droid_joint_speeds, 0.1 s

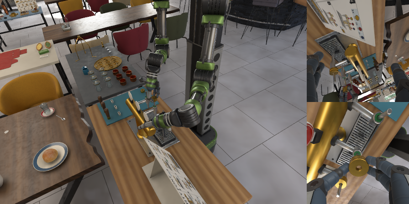R joints -47 12 103 -12 -80 -162, 433 132 263, -5 -3 -100, -88 -46 5, 29, tips 0 -23 145, 12 23 146, -12 22 147. L joints 34 22 84 65 -91 133, 584 360 293, 7 -54 -84, 83 -44 35, 126, tips 0 75 146, 12 -74 147, -12 -74 147. Torso joints 755. Base. Camera 893 893 1003, -39 -65 -66, -82 57 -8

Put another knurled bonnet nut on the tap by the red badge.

[0.00, -0.03, -0.05, 0.00, 0.08, 0.02, 0.89, 0.000, 0.000, 0.000, 0.000, 0.000, 0.000, 0.000, 0.000, 0.000, 0.00, 0.00, 0.00, 0.00, 0.00, 0.00, 0.00, 0.000, 0.000, 0.000, 0.000, 0.000, 0.000, 0.000, 0.000, 0.000, 0.000, 0.000, 0.000, 0.00]
